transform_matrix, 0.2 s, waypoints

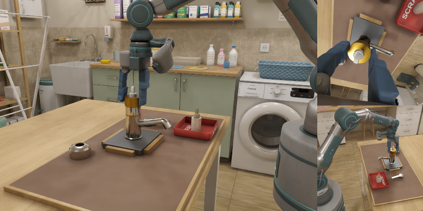R 525 366 158, 0 0 -100, -97 -24 0, 52. Camera 49 972 354, 54 -80 -26, -83 -56 1
matrix: 0.243 -0.970 0.004 0.525 -0.970 -0.243 -0.002 0.366 0.003 -0.003 -1.000 0.158; gripper: 0.052

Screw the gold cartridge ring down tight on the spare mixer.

matrix: -0.216 -0.976 -0.001 0.525 -0.976 0.216 0.004 0.377 -0.003 0.001 -1.000 0.157; gripper: 0.042
